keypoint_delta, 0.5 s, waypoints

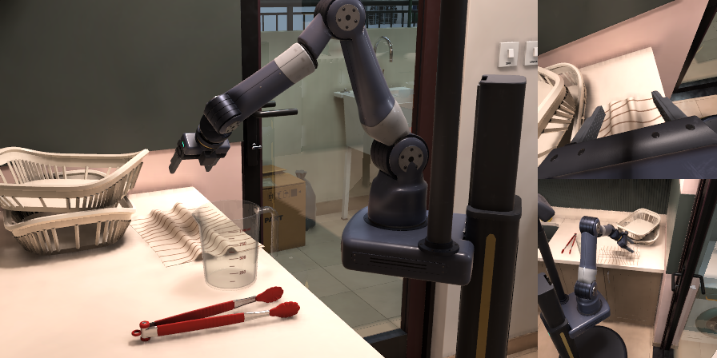R -197 390 1463, -43 69 58, 85 10 51, 85. Camera 520, 0 28 96, 100 1 0

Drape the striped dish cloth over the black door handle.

R479507468501512484497494508
